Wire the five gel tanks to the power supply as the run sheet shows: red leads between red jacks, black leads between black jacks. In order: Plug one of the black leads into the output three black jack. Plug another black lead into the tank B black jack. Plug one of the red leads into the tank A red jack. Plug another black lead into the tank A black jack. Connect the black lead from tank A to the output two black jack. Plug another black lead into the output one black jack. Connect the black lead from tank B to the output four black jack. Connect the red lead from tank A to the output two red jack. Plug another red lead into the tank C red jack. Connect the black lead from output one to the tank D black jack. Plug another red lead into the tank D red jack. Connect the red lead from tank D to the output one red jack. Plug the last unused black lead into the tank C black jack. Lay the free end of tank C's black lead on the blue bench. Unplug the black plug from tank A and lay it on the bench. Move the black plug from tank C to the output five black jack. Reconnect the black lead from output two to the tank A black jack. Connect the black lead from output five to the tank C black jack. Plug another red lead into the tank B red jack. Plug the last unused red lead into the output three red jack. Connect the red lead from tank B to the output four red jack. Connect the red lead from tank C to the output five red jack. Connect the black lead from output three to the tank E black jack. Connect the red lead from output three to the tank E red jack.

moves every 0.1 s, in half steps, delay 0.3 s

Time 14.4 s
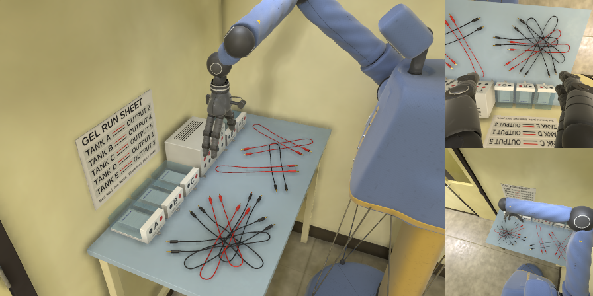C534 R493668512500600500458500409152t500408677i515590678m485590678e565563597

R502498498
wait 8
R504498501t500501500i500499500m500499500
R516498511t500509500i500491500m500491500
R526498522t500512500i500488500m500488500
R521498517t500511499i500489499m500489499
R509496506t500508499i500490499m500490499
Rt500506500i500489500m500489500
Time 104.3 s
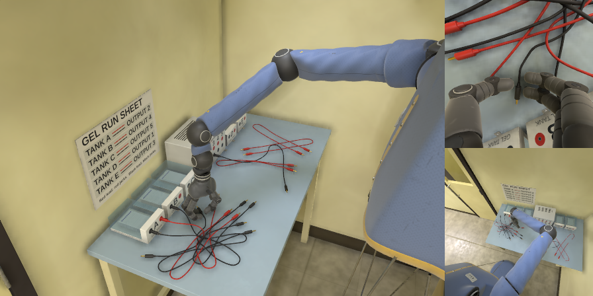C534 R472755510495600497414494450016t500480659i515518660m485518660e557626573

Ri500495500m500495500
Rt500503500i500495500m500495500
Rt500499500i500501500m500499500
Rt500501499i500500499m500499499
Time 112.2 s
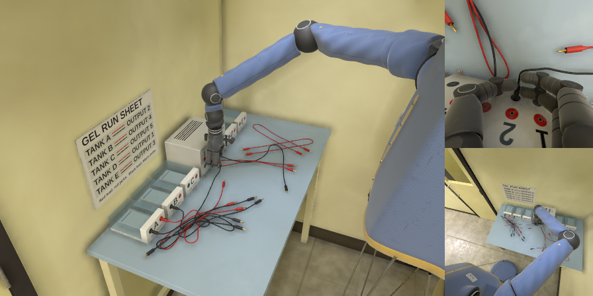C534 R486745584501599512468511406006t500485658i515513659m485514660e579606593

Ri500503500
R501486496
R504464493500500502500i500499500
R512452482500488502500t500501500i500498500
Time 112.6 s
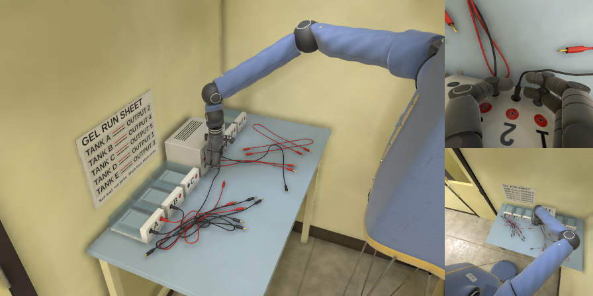C534 R486745584501599512468511406018t500479659i515521660m485519660e579606593

R521458466500460500500
R526470454498438500500i500498500e518470512
R526486454498428500500i500499500e522474513
R521494459498424500500e516484509
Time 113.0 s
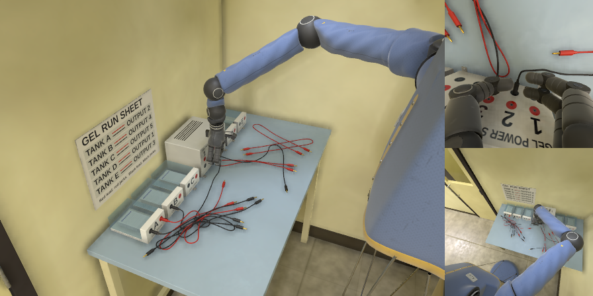C534 R488739582499599512476511404018t500479659i515520660m485519660e582603595

R522500462496422497500e511488506
R519498467496424497500e507482507
R519500467496424497500e505484505
R517500469498424500500e505488503
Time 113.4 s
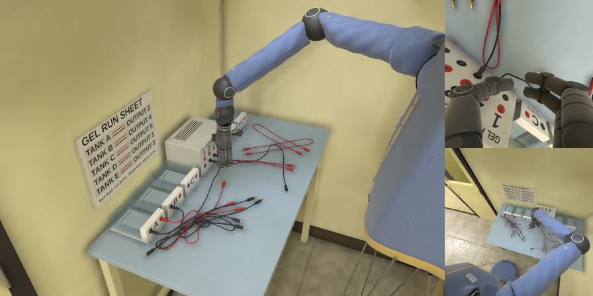C534 R493736573494599509532510406017t500480659i515519660m485519660e586597598

R515498468498424500500e500484500
R517502469498424498500e498492500
R517502469498422498500e505512503
R516498471498424498500e505512503
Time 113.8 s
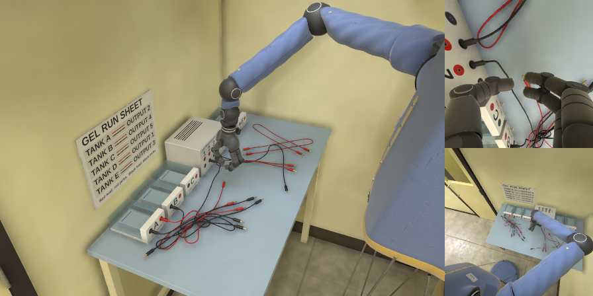C534 R497737566492600503579508439017t500480659i515519660m485519660e588592599

R516500473500424498500
R514500470500422498500e494512499
R513500468500422498500e492514498
R516500471502424498500e485496493
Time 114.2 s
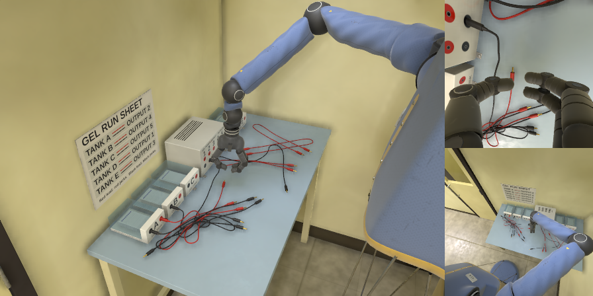C534 R500738560494600498600506494017t500480659i515519660m485519660e588591599

R514500470502424498500
R516500471502424498500e493514496
R517500467500424498500
R519502467500424498500e489514496
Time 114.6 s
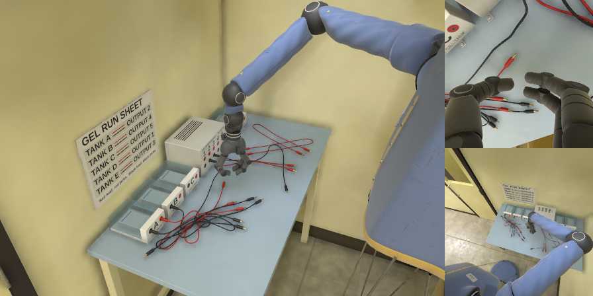C534 R503738553497600496585504552017t500480659i515519660m485519660e586591598

R515500468502424500500e489514496
R517502467504424501500e483504492
R518500463502422500500e478490489
R521502459502422500500e476486487
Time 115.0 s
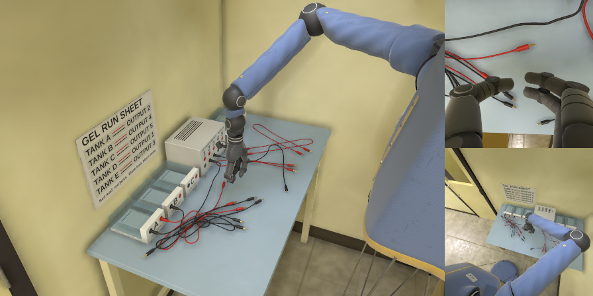C534 R507739547500600497541503591017t500480659i515519660m485519660e584592597

R523504456502424500500e473486484
R526504452502434500500
R530506445502450500500
R528516451500468500500
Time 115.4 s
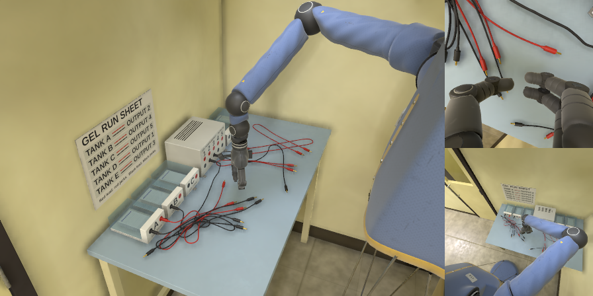C534 R511740539501600499482501598017t500480659i515519660m485519660e579590594

R513526474
R504526491500498500500
R501514496
hold
